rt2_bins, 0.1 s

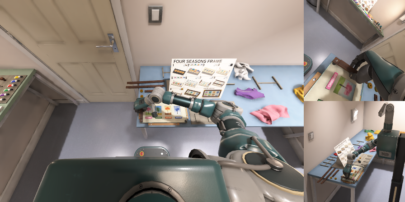R 390 72 834, 4 1 -100, -3 100 1, 15, tips 14 31 125, 24 61 125, 6 60 126, -10 42 56, -22 42 51. Base. Head 0 62. Camera 118 -3 1495, 47 0 -88, 0 -100 0

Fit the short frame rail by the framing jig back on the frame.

0 128 128 126 128 128 128 255 128 128 128 128 128 128 128 128 128 128 128 128 128 128 128 128 128 128 128 128
